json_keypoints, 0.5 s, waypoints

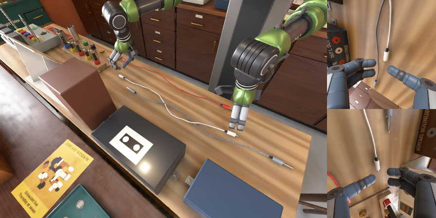R 452 -405 54, 41 -17 -90, 91 0 41, 22, tips 0 -20 129, 12 19 131, -12 19 131. L 449 163 53, 39 23 -89, -90 -12 -42, 22, tips 0 20 129, 12 -19 131, -12 -19 131. Base. Camera 791 149 500, -46 -41 -79, -60 80 -6
{"right": {"points": [402.9, -384.1, 161.2, 432.9, -405.0, 45.0, 470.9, -404.8, 62.3], "thumb": [0.0, -19.8, 129.4], "index": [11.5, 19.0, 130.7], "middle": [-11.5, 19.0, 130.7]}, "left": {"points": [402.1, 135.9, 160.0, 429.9, 160.8, 44.0, 467.4, 165.7, 61.5], "thumb": [0.0, 19.8, 129.4], "index": [11.5, -19.0, 130.5], "middle": [-11.5, -19.0, 130.5]}, "base": [0.0, 0.0, 0.000]}

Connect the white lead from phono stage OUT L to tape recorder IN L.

{"right": {"points": [447.9, -380.1, 117.2, 438.2, -400.9, -2.4, 479.9, -400.9, 1.5], "thumb": [0.0, -20.4, 129.4], "index": [11.5, 19.7, 130.6], "middle": [-11.5, 19.7, 130.6]}, "left": {"points": [443.8, 136.9, 117.4, 436.2, 157.1, -2.5, 476.9, 162.8, 3.1], "thumb": [0.0, 20.0, 129.5], "index": [11.5, -18.6, 130.7], "middle": [-11.5, -18.6, 130.7]}}
